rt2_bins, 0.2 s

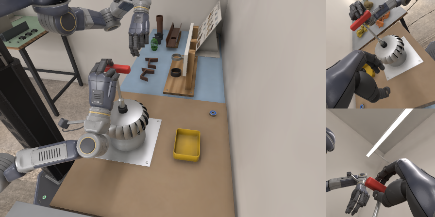R 382 108 341, -28 96 0, 0 0 100, 18, tips 15 30 124, 24 62 126, 7 63 125, -10 43 56, -22 42 51. L 335 338 290, 0 0 -100, -34 94 0, 42, tips 15 -18 124, 24 -75 126, 6 -75 125, -10 -40 66, -22 -39 60. Base. Camera 768 -279 665, -33 65 -69, 89 45 0

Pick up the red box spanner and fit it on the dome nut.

0 128 129 128 118 125 126 199 128 123 129 128 132 129 128 131 129 128 128 128 128 128 128 128 128 128 128 128 128 144 128 128 128 128 128 128 128 128 128 128 128 128 128 128 128 128 128 128
